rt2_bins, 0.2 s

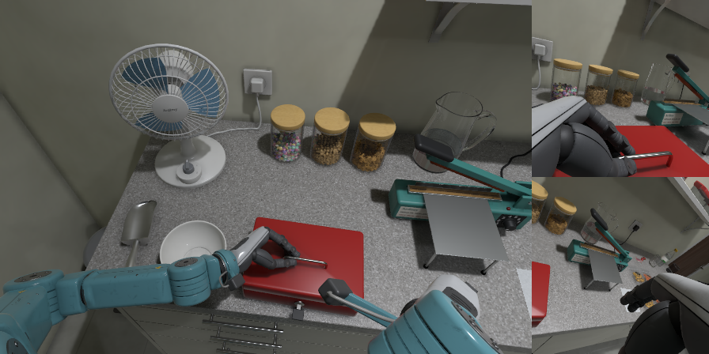R 477 6 312, 0 0 -100, 100 0 0, 96, tips 15 -12 123, 21 106 124, 4 106 125. L 492 247 102, 61 -58 -54, -74 -67 -12, 0, tips 14 -38 124, 21 -53 126, 4 -49 123. Camera 252 19 762, 39 51 -77, 79 -61 -1

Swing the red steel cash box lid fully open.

0 128 128 128 128 128 128 0 128 128 128 128 128 128 128 128 128 131 131 134 118 139 128 255 128 129 128 128 127 128 128 127 128
